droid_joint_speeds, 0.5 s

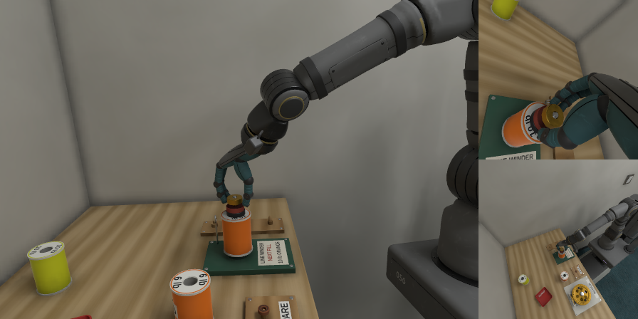R joints -3 1 -13 115 -34 38 58, 467 -124 129, -1 1 -100, 70 -71 -2, 33, tips 13 16 104, 20 62 106, 6 62 105. Torso joints 507. Base. Camera 520 452 366, -11 -96 -27, -99 13 -6

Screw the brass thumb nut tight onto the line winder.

[0.21, 0.12, -0.24, -0.12, 2.03, 0.18, -3.21, 0.59, 0.000, 0.000, 0.000, 0.000, 0.000, 0.000, 0.000, 0.000, 0.000, 0.000, 0.000, 0.000, 0.000]
